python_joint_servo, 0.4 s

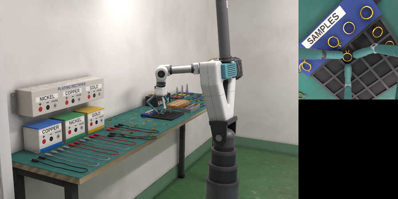R joints 88 61 -86 91 -101 84 6, 585 -343 -8, 9 -7 -99, -91 -42 -5, 24, tips 0 -18 166, 16 9 167, -17 9 167. Torso joints 262. Base. Camera -594 1526 542, 55 -81 -19, -83 -56 0
arm.servo_j([1.531, 1.068, -1.504, 1.589, -1.757, 1.461, 0.104])
arm.gripper.move(0.024)
arm.move_thumb(0.000, -0.018, 0.166)
arm.move_index(0.016, 0.009, 0.167)
arm.move_middle(-0.017, 0.009, 0.167)
torso.move(0.262)
base.move(0.000, 0.000, 0.000)

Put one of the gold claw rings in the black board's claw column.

arm.servo_j([1.548, 0.972, -1.472, 1.448, -1.704, 1.489, 0.129])
arm.gripper.move(0.025)
arm.move_thumb(0.000, -0.018, 0.167)
arm.move_index(0.017, 0.010, 0.167)
arm.move_middle(-0.018, 0.010, 0.167)
